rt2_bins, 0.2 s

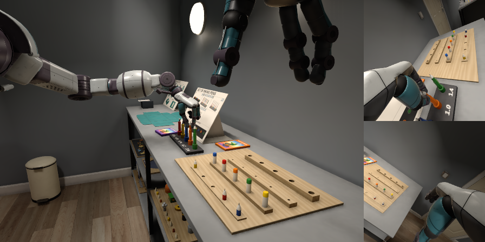R 546 -408 406, 0 0 -100, 100 0 0, 119, tips 21 -14 152, 30 130 154, 6 130 155. L 777 375 127, 8 -5 -100, -65 75 -9, 0, tips 22 -42 153, 24 -69 156, 9 -56 87. Base. Camera 323 -657 415, 36 90 -23, 93 -37 -2

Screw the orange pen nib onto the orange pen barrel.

0 128 128 128 128 128 128 0 128 128 128 128 128 128 128 128 128 128 128 128 128 128 128 255 127 128 128 128 128 128 128 128 128 128 128 128
